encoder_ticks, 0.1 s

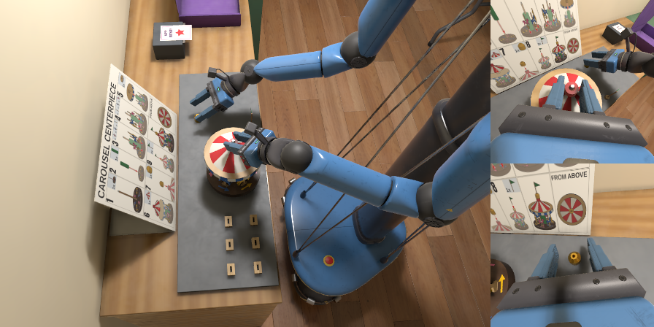R joints 13 2 69 53 -27 115, 587 -245 68, 81 19 -55, 23 -97 0, 56. L joints -25 -10 106 21 -42 155, 481 -35 205, 62 -56 -55, -67 -74 0, 31. Torso joints 831. Base. Camera 515 499 1090, -6 -46 -88, -100 8 3
2191,2067,2831,2655,1739,3352,56,1759,1930,3259,2287,1565,3807,31,831,0,0,2048

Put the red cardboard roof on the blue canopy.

2191,2067,2831,2655,1739,3352,56,1758,1930,3259,2287,1564,3808,40,831,0,0,2048
